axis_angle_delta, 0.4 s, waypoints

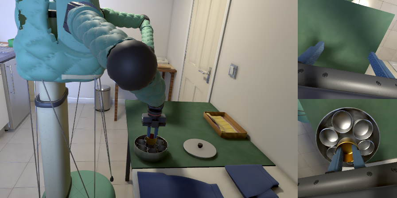R 419 -337 87, 0 0 -100, 100 0 0, 22. L 439 174 213, 0 0 -100, 0 100 0, 108. Base. Camera 226 -1238 646, 16 92 -36, 99 -14 9

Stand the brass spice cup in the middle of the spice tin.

right position: 0.2 0.0 -1.2; rotation: 0.26 -0.92 0.30 0.5; gripper: 3.0
left position: 0.0 0.0 0.0; rotation: 0.50 0.41 0.76 0.3
base: 0.0 0.0 0.0
